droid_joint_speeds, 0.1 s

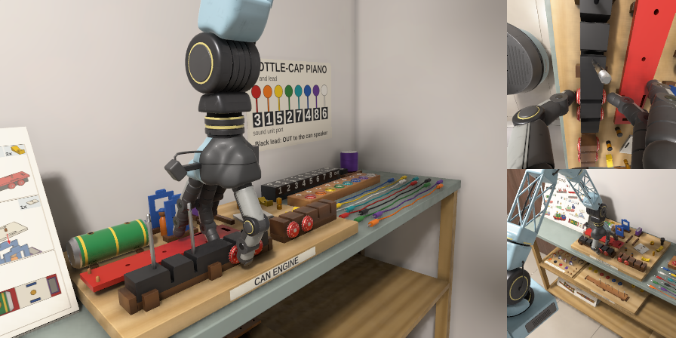R joints -14 45 -2 110 3 21 3, 684 136 63, 7 1 -100, 99 11 7, 57, tips 0 -42 176, 30 102 173, 0 38 178, -30 100 174. Torso joints 596. Camera 229 402 280, 80 -57 -19, -59 -81 -6

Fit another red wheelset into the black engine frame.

[0.00, -0.02, 0.00, 0.00, 0.00, 0.01, 0.00, 0.60, 0.000, 0.012, 0.000, 0.000, 0.022, -0.022, 0.000, 0.000, 0.000, 0.000, 0.042, -0.036, 0.001]
